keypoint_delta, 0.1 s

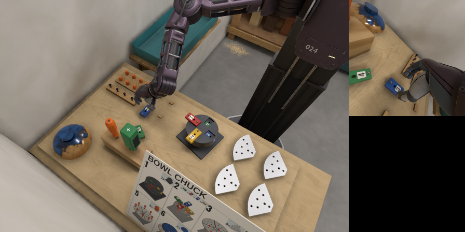R -109 771 514, 1 100 0, -86 1 52, 40, tips 12 13 104, 20 66 105, 5 65 105, -8 34 55, -18 33 50. Base. Camera 854, 1 86 51, 100 -2 0

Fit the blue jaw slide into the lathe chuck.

R498506503501500495496499504t500499500i499501500m500500500r500500499l500500500
